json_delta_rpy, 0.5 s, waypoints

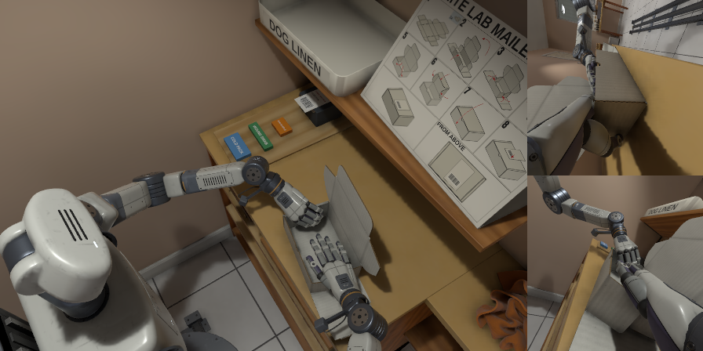R 511 -108 807, 5 47 -88, 37 81 45, 29, tips 53 104 74, 27 143 97, 4 153 102, -17 142 101, -40 123 85. L 603 45 826, 60 -29 -75, 29 95 -14, 14, tips 12 -32 123, 21 -60 124, 4 -63 124, -13 -65 122, -28 -66 110. Base. Camera 189 -404 1894, 30 50 -81, 79 -60 -8

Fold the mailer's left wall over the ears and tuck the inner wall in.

{"right": {"position": {"x": -0.2, "y": 1.0, "z": -16.4}, "rotation": {"roll": 1.3, "pitch": 0.5, "yaw": 0.3}, "thumb": {"thumb_x": -1.0, "thumb_y": 0.1, "thumb_z": -0.2}, "index": {"index_x": -0.2, "index_y": -0.3, "index_z": 0.8}, "middle": {"middle_x": 0.2, "middle_y": -0.6, "middle_z": 0.4}, "ring": {"ring_x": -0.2, "ring_y": 3.1, "ring_z": -4.1}, "little": {"little_x": -0.5, "little_y": -0.6, "little_z": 0.4}}, "left": {"position": {"x": 2.8, "y": 0.4, "z": -8.0}, "rotation": {"roll": -0.2, "pitch": -0.7, "yaw": 0.1}, "grip": 0.07, "thumb": {"thumb_x": 2.7, "thumb_y": -0.4, "thumb_z": 0.9}, "index": {"index_x": 0.0, "index_y": 6.2, "index_z": 1.1}, "middle": {"middle_x": 0.0, "middle_y": 9.3, "middle_z": 1.2}, "ring": {"ring_x": -0.1, "ring_y": 7.3, "ring_z": -0.2}, "little": {"little_x": 0.0, "little_y": 6.1, "little_z": 0.0}}, "base": {"forward": -0.2, "left": -0.6, "turn_left": 0.0}}
